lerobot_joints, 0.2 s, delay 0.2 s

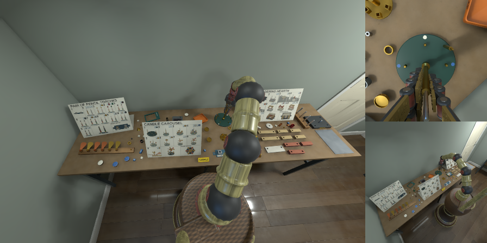R joints 40 42 24 59 0 55 -156, 596 -480 120, 0 0 -100, 90 43 0, 10. Torso joints 273. Base. Camera 49 157 938, 57 -22 -79, -36 -93 0
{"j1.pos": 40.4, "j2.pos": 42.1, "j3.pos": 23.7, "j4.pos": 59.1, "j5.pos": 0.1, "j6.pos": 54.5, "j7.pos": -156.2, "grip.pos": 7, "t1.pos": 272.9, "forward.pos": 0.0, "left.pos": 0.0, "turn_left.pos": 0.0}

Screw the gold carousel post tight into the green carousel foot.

{"j1.pos": 40.3, "j2.pos": 42.1, "j3.pos": 23.5, "j4.pos": 59.1, "j5.pos": 0.2, "j6.pos": 54.7, "j7.pos": -106.2, "grip.pos": 0, "t1.pos": 272.9, "forward.pos": -0.1, "left.pos": 0.0, "turn_left.pos": 0.0}
